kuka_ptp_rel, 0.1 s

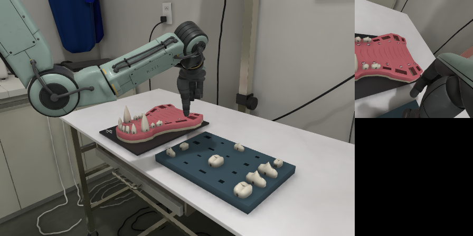R joints 10 14 98 32 -92 -54, 597 26 906, -1 1 -100, 63 77 0, 13, tips 19 34 149, 21 79 151, 8 53 90, -14 48 80. Torso joints 717. Camera 138 -660 1209, 48 79 -38, 85 -53 -3

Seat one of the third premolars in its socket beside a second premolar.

PTP_REL {A1 1.28, A2 1.00, A3 -1.50, A4 -1.92, A5 2.45, A6 3.80}
GRIP(13.0)
